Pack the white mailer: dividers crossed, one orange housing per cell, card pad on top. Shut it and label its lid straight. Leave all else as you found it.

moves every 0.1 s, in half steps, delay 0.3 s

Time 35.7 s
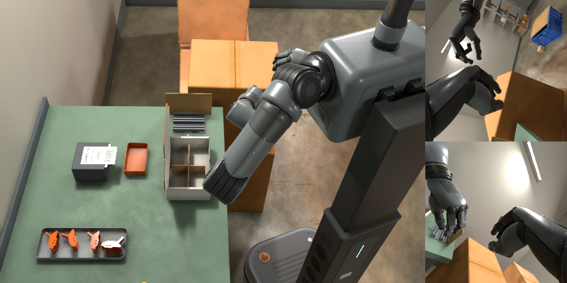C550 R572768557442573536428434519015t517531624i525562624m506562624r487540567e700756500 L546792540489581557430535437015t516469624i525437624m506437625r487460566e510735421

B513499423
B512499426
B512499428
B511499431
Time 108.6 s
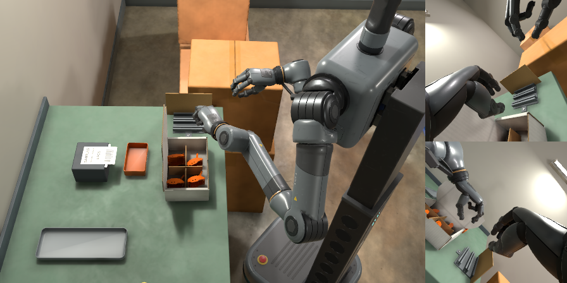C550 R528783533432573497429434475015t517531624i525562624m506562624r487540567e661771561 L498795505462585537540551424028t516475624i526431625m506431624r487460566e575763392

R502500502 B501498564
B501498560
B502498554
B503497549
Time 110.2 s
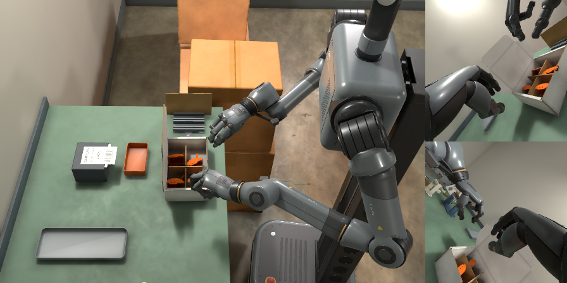C550 R512783482442573464451434444015t517531624i525562624m506562624r487540567e617771571 L500795444449585515572551453028t516475624i526431625m506431624r487460566e619763382

Lt500501500i500499500 B500500500
Lt500507501i501491502m500496501r500500503
Lt500519502i502479503m500484503r500501519
Lt500529500i503473500m500472502r499479546
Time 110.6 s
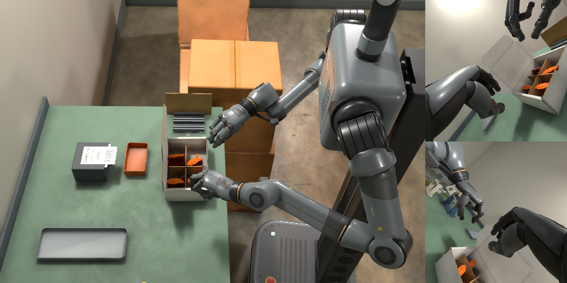C550 R512783482442573464451434443015t517531624i525562624m506562624r487540567e617771571 L500795444449585514572551453028t516475624i526431625m506431624r487460566e619763382

Lt501530497i502475497m500469499r496446551
Li502482496m500477498r495434534
hold
Lt500504499m500495499r498482499
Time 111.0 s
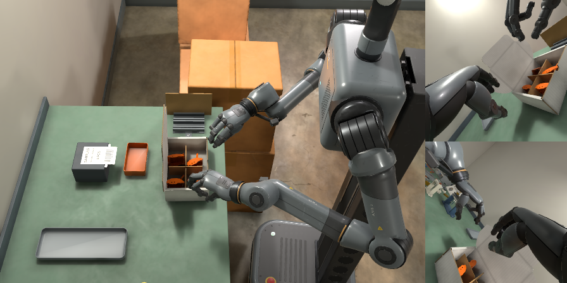C550 R512783482442573464451434443015t517531624i525562624m506562624r487540567e617771571 L500795443449585514572551453072t516497625i528407627m506410627r487454600e619763382

Lr499493498
hold
hold
Lr500499500
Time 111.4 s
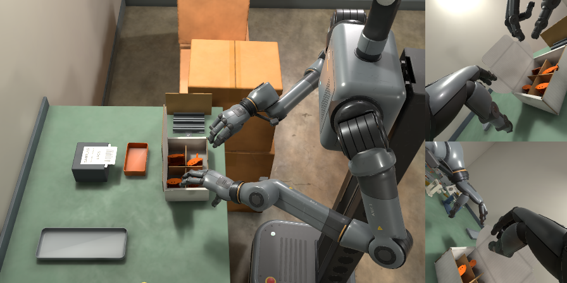C550 R512783482442573464451434443015t517531624i525562624m506562624r487540567e617771571 L500795444449585514572551453096t517512622i529393623m506393625r482397622e619763382

hold
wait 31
R494502517495506493500t500499500i500501500m500501500
R488506535489512487500
R482508550486518482500
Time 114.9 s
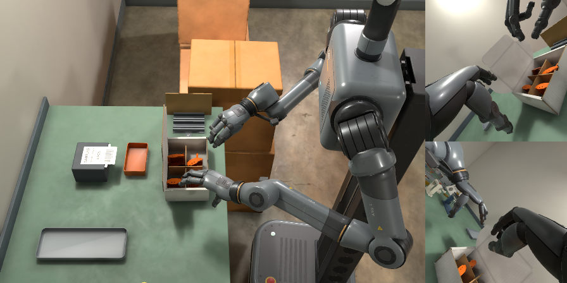C550 R512783482442573464451434443015t517531624i525562624m506562624r487540567e617771571 L500795443449585514572551453096t517513622i529393623m506393625r482393621e619763382

R479508562484522478500
R476508566485522476500
R474508565485524476500
R472508565484524478500
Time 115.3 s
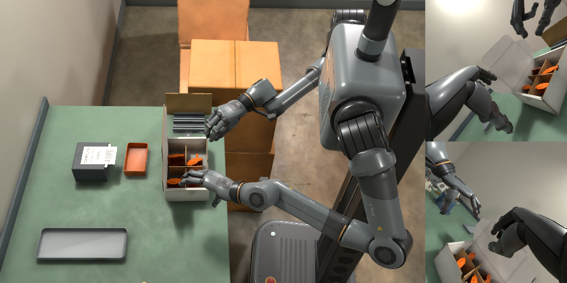C550 R509785492447577463436436457016t517530624i525563624m506563624r487540567e620770572 L500795443449585515572551453096t517513622i529393623m506393625r482393621e619763382

R472506565484524478500
R474506565485526476500
R477506564487526476500
R477506564488526479500
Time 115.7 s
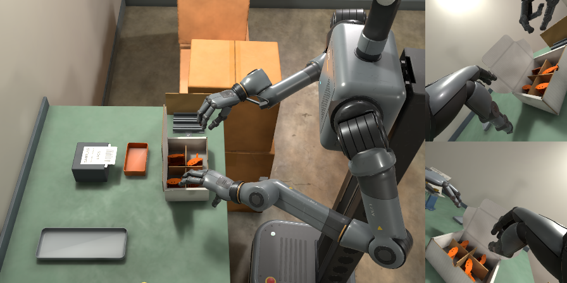C550 R503787506455581462420445477016t517530624i525563624m506563624r487540567e621769574 L500795443449585515572551453096t517513622i529393623m506393625r482393621e619763382

R477506564488526479500
R479506562488528479500
R481506560488530481500
R483506558488530481500e493506493
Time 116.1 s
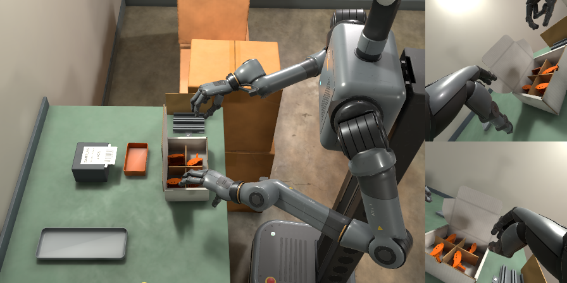C550 R498788520462584461409458499016t517530624i525563624m506563624r487540567e620768575 L500795444449585514572551453096t517513622i529393623m506393625r482393621e619763382

R485506557490530481500
R488506555492530483500
R490506553492532485500
R492506549493534487500
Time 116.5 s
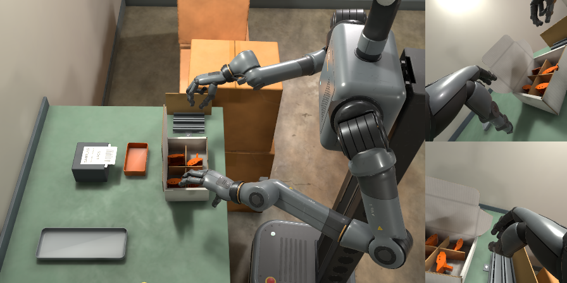C550 R495790533466586462406473523016t517530624i525563624m506563624r487540567e619769574 L500795443449585514572551453096t517513622i529393623m506393625r482393621e619763382

R495508544493534487500
R495508540493534487500
R496506538495536489500
R498506536495536491500
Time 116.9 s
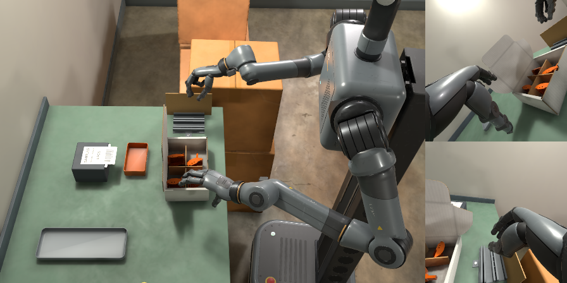C550 R493791544466587464413486547016t517530624i525563624m506563624r487540567e617773568 L500795444449585514572551453096t517513622i529393623m506393625r482393621e619763382

R501508530495536491500e489514473
R501508526497536494500
R501508524497536494500
R499508522497536494500
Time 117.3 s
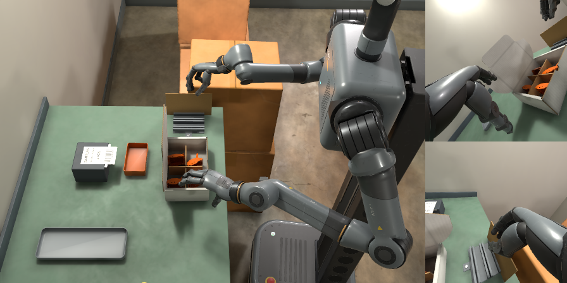C550 R492793552464588469428494569016t517530624i525563624m506563624r487540567e615776562 L500795444449585514572551453096t517513622i529393623m506393625r482393621e619763382

R498508518496536496500
R498510514496536496500
R501510512496536496500
R499508510496536496500e473506473
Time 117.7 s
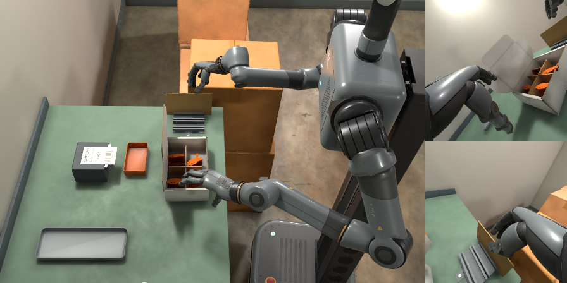C550 R492795557460589477449499586016t517530624i525563624m506563624r487540567e611779554 L500795444449585514572551453096t517513622i529393623m506393625r482393621e619763382

R497510506496536496500e469502488
R498510504496536496500e468498502
R498510502495534495500e465496508
R496508502496528496500e469496510
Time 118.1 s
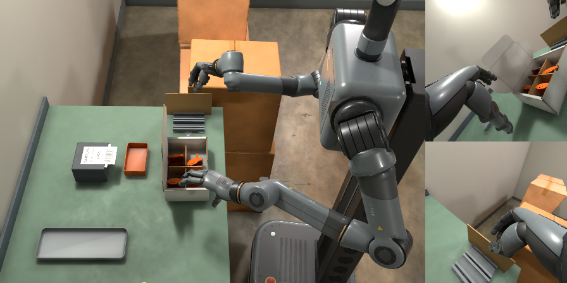C550 R492797560458589485475504597016t517530624i525563624m506563624r487540567e605780549 L500795443449585514572551453096t517513622i529393623m506393625r482393621e619763382

R498506500498522498500e475498503
R498502500498512498500
hold
hold
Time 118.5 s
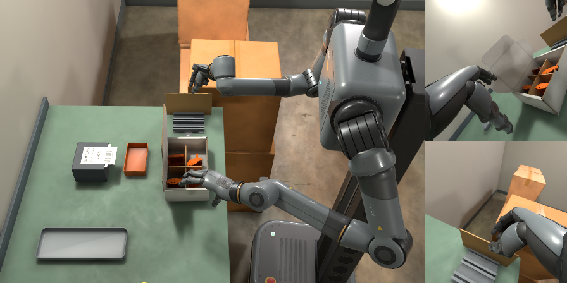C550 R491799561458590492497507600016t517530624i525563624m506563624r487540567e599780550 L500795444449585514572551453096t517513622i529393623m506393625r482393621e619763382

hold
hold
hold
hold
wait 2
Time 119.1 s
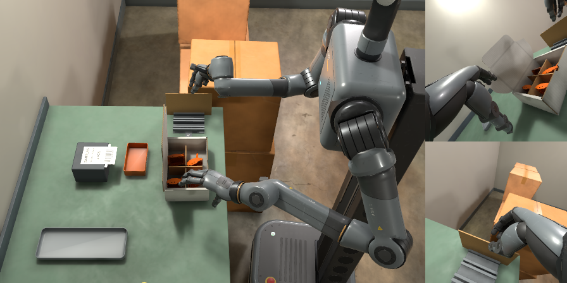C550 R491799561458591492498508600016t517530624i525563624m506563624r487540567e598780550 L500795443449585514572551453096t517513622i529393623m506393625r482393621e619763382

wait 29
R496512498
R490524497
R486528496500500502500
R488530497t500503500i500498500m500498500
R488528497t500505500i500496500m500496500
R490524499t500505500
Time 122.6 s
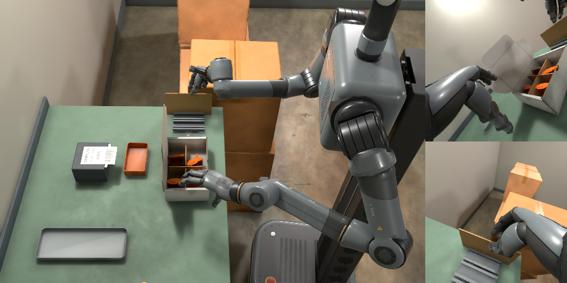C550 R490802560458590492498507600016t517530624i525563624m506563624r487540567e597780549 L500795443449585514572551453096t517513622i529393623m506393625r482393621e619763382

R494514499t500505500i500496500m500496500
Rt500505500i500496500m500496500
Rt500505500i500496500m500496500
Rt500505500i500495500m500496500
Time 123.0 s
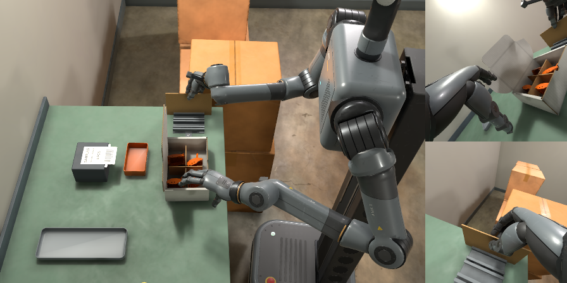C550 R487808560458590492498508600008t517535624i525560624m506559624r487540567e596780548 L500795443449585514572551453096t517513622i529393623m506393625r482393621e619763382

Rt500503500i500495500m500496500
Rt500502499i500499500m500499500
Rt501507498i500498499m500498499r500500499
R500498500t501512496i500497498m500497498r500500497
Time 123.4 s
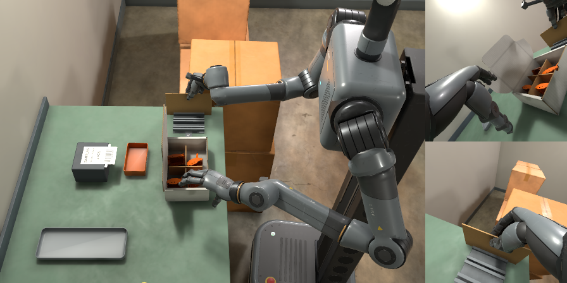C550 R487808560457590492498508600001t517539624i524556625m506556625r487540567e596780548 L500795443449585514572551453096t517513622i529393623m506393625r482393621e619763382

R500480500t501513495i500495497m500495497
R500460500r500500497
R502456496506498503500i499493498m500494497r500500497
R505462491511494507500r500500497e511498513
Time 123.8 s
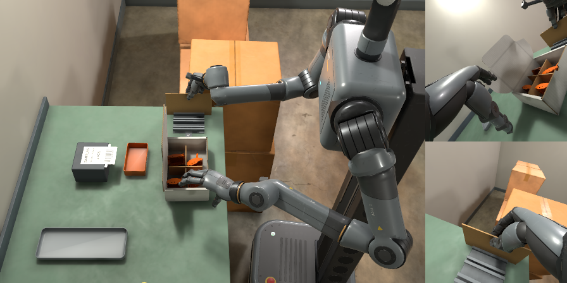C550 R487807560458590492498508600000t517540624i524555625m506556625r487540565e596780548 L500795444449585514572551453096t517513622i529393623m506393625r482393621e619763382

R514474482516490514500r500500497
R522482470522486519500
R526488463524482521500r500501497
R527492461522478523500
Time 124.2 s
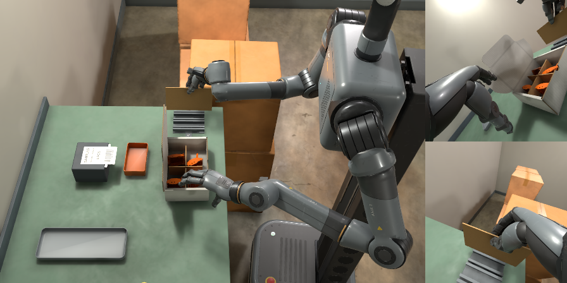C550 R488798558454589496495502600000t517540623i524555625m506555624r487540561e599780550 L500795443449585515572551453096t517513622i529393623m506393625r482393621e619763382

R527496461520474522500
R525498461518474520500r500501498
R522498462514472520500
R520498464512470519500e541478545
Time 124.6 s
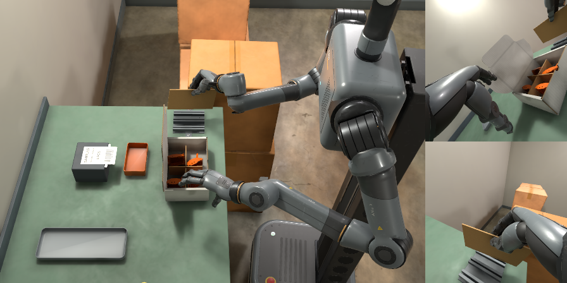C550 R493796551441580503482483597000t516540623i524555625m506555624r487541558e611779555 L500795443449585515572551453096t517513622i529393623m506393625r482393621e619763382

R518498466510468517500
R516500468508466515500
R512498469507464513500
R510496469505464513500
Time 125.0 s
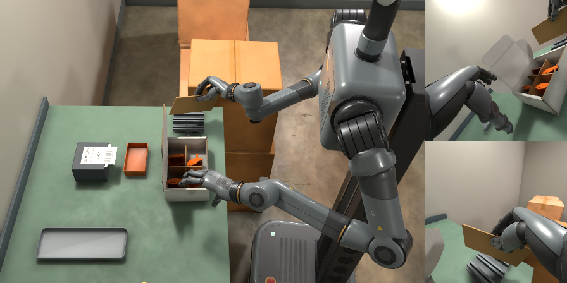C550 R497795542429571498466469588000t516540623i524555625m506555624r487542556e620775563 L500795443449585515572551453096t517513622i529393623m506393625r482393621e619763382

R507496471503464510500
R503496472503462508500
R499494474501462506500e494468548
R497494475502464504500e489468547
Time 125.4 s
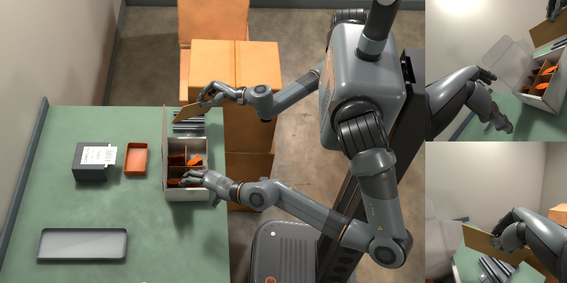C550 R500794534426564481447460575000t516540623i524555625m506555624r487542556e624769573 L500795444449585515572551453096t517513622i529393623m506393625r482393621e619763382

R495494475500464504500e483472540
R491492473500462502500
R489490471500462502500
R488488468502462500500
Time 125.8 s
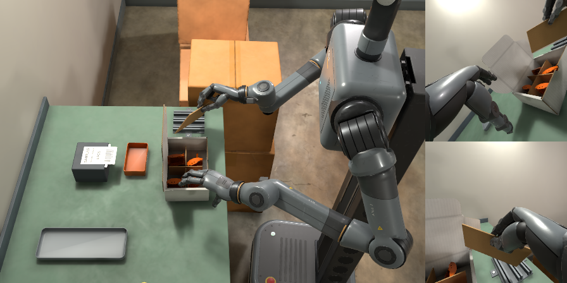C550 R500793528431562462430457557000t516540623i524555625m506555624r487542556e622762582 L500795444449585514572551453096t517513622i529393623m506393625r482393621e619763382

R484488464502462498500t502512497r500501500
R481488459502462498500
R476484449506464499500
R473482436510466499500
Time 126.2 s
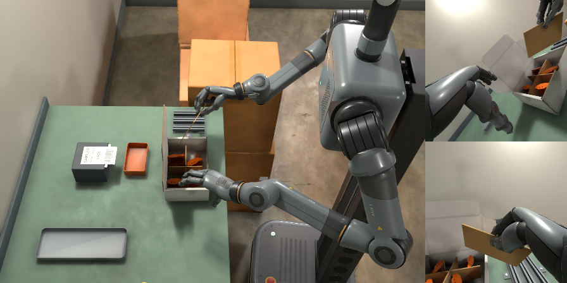C550 R498791520444562445417456535000t516540623i524555625m506555624r487542556e616759587 L500795444449585514572551453096t517513622i529393623m506393625r482393621e619763382

R471482416518472502500
R475490404525482507500
R482502409531496512500
R491514420531506514500e417502466
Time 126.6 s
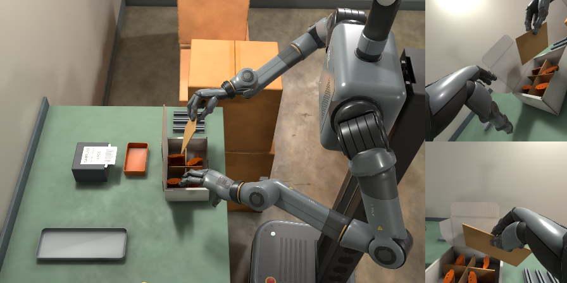C550 R493788507460565436411455509000t517540624i524555625m506555624r486543556e597753592 L500795444449585514572551453096t517513622i529393623m506393625r482393621e619763382

R498522445524510515500e450518464
R501524472517510512500
R501516490
R500506498502502502500
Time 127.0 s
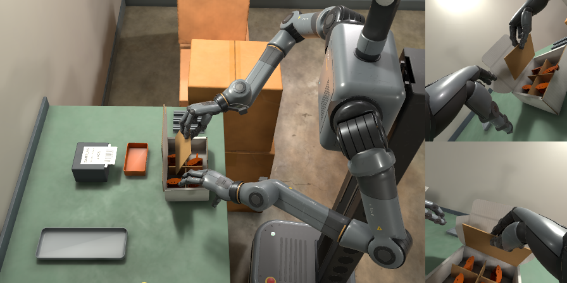C550 R489790489456574450415447497000t517540624i524555625m506555624r486543556e579752587 L500795443449585514572551453096t517513622i529393623m506393625r482393621e619763382

hold
hold
hold
R500498500
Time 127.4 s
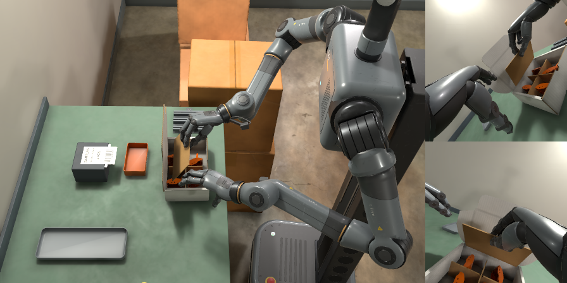C550 R489793488450575456417444497000t517540624i524555625m506555624r486543556e578755584 L500795444449585514572551453096t517513622i529393623m506393625r482393621e619763382

hold
hold
hold
hold
hold
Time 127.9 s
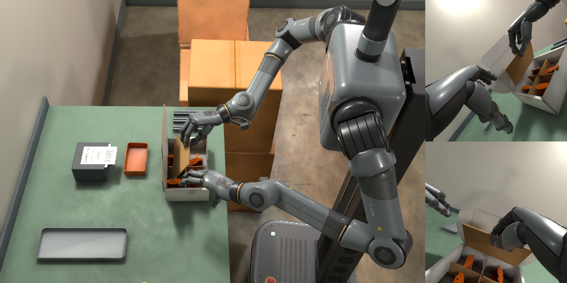C550 R489793488450575456417444497000t517540624i524555625m506555624r486543556e578755585 L500795443449585514572551453096t517513622i529393623m506393625r482393621e619763382

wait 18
Ri499492497m500495498
hold
hold
hold
hold
hold
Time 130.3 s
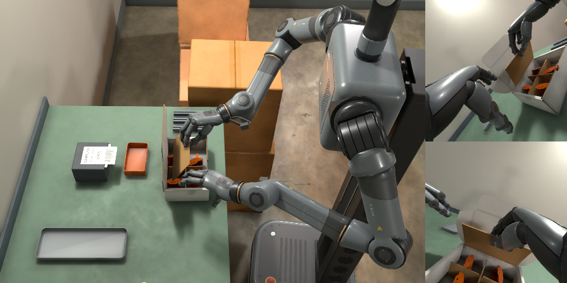C550 R489793488450575456417444497000t517540624i524555625m506555625r486543556e578755585 L500795444449585514572551453096t517513622i529393623m506393625r482393621e619763382

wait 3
R502512502499500508500
R502526502498498516500
R506540503497498522500
R508546501497498524500
R510542499497498524500
R510530501499500524500t502509497i500494498m500496499
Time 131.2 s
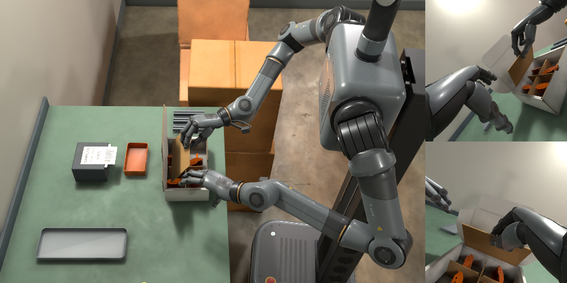C550 R489797488443569455424435497000t517540624i524555625m506555625r486543556e582759582 L500795443449585514572551453096t517513622i529393623m506393625r482393621e619763382

R514526500499500526500t501503499i500498499m500499499
R518522500499500524500t500499500i500501500m500501500
R514514498501500508500t500499500i500501500
R508510499505504491500t500498500i500502500m500502500
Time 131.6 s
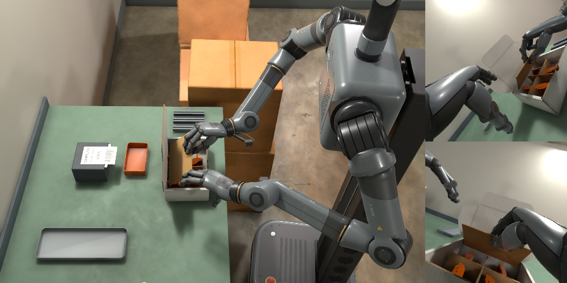C550 R491805488431557454437422498000t517540624i524555625m506555625r486543556e582762579 L500795443449585514572551453096t517513622i529393623m506393625r482393621e619763382

R504510500507508479500t500498500i500502500m500503500
R506512501507508473500t500493500i501505500m500506500r500499502
R506512499510508469500t500489500i501510500m500510500r500499505e525510497
R506512499512508469500i501508500m500507500r500499505
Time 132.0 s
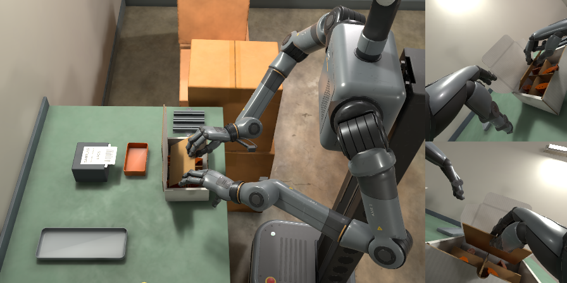C550 R493808488432560458435424498004t517538624i524558625m506558625r486543556e585764578 L500795444449585514572551453096t517513622i529393623m506393625r482393621e619763382

R502512498511508471500r500499505
R500512498511508471500t500498500i500501500r500499505
R500514498514508469500r500499504
R500514498514508469500r500499503
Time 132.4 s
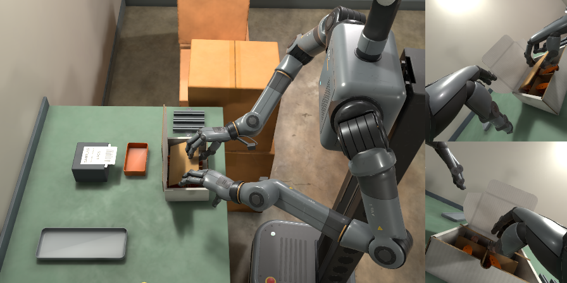C550 R495811488445577466419441497023t517527624i525566625m506566625r487542562e589766576 L500795444449585514572551453096t517513622i529393623m506393625r482393621e619763382

R504512498510504469500e468488500
R510508499507502471500r500500501e467484506
R510504503505502474500
R508502501502502480500
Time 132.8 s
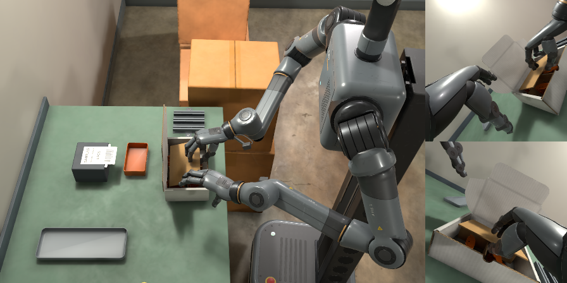C550 R496814488464590475408462497023t517527624i525566625m506566625r487540566e584766575 L500795443449585514572551453096t517513622i529393623m506393625r482393621e619763382

R504500500501500490500
hold
hold
R500500500
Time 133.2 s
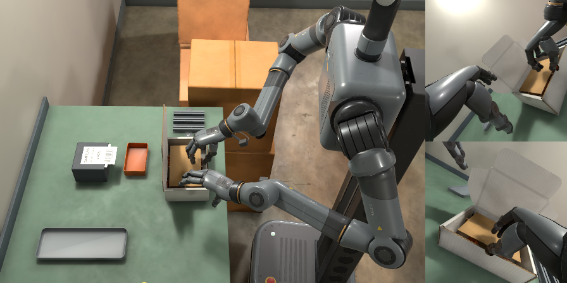C550 R498815488477595478403475497023t517527624i525566625m506566625r487540566e580764576 L500795444449585514572551453096t517513622i529393623m506393625r482393621e619763382

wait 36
R500480500t500502500i500499500m500499500 L494498499498508504500t500490502i500503501m500504500r500503500
R500460500 L488498501495516509500t500485502i499509502m500509500r501509500
R496446502502504498500 L482498500492524513500t500483501i499511501m500512500r501512500
R492438503507506495500e473482505 L478498499490528515500t500487500i499513500m500512500r501512500
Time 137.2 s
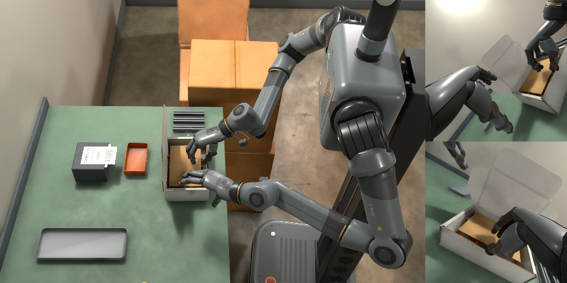C550 R498814488477595478403475496023t517527624i525566625m506566625r487541566e580763576 L499795444448584515570552451096t517511622i529394623m506393625r482394621e618763381

R483426506509508493500e460476501 L478498497490530515500t500489500i499510500m500512500r501512500
R475414509509510493500e454472499 L478498499490532517500i499511500m500512500r501512500
R470408513511508493500e450470494 L476498501490532517500t500492500i499512500m500512500r501512500
R468410516513508493500e449470492 L476500501490530515500i499511500m500510500r501506500
